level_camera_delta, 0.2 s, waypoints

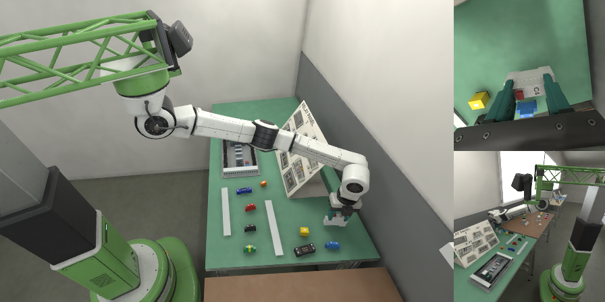R 363 797 446, 0 100 0, 99 0 -13, 44. Base. Camera 877, -6 68 73, 100 9 0

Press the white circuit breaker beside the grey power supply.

R411476521501501501490 B500499500
